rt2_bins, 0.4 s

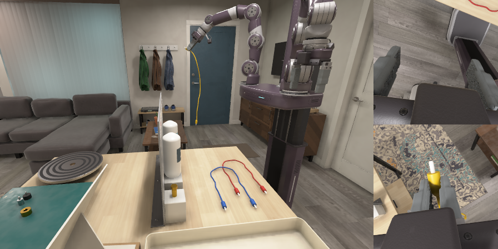R 396 -460 633, 56 -35 -75, -53 -85 0, 15. L 227 394 454, 0 0 -100, 0 -100 0, 94. Base. Camera 811 897 540, -26 -91 -33, -96 28 -1

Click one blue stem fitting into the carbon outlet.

0 129 128 128 128 128 128 255 129 128 128 128 128 128 0 145 183 99
